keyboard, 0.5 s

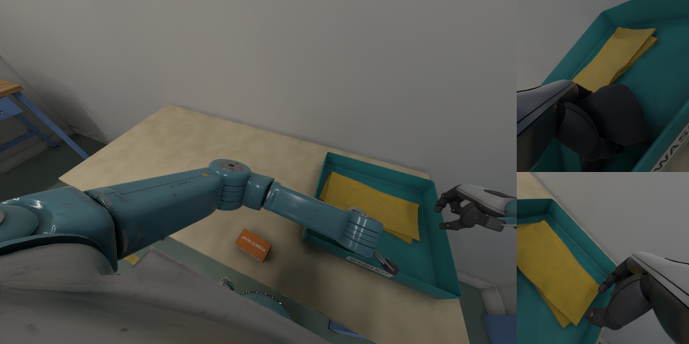R 449 393 183, 0 100 0, 33 0 94, 17, tips 15 24 124, 15 69 125, 7 44 74. L 266 525 196, 0 100 0, -60 0 -80, 46, tips 16 -17 125, 21 -78 126, 4 -78 126. Base. Head 24 51. Camera 1346, 0 77 63, 100 0 0

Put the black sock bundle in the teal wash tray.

R> x1 L> z24 thumb 0 8 0 index 0 -10 0 middle 0 -9 0
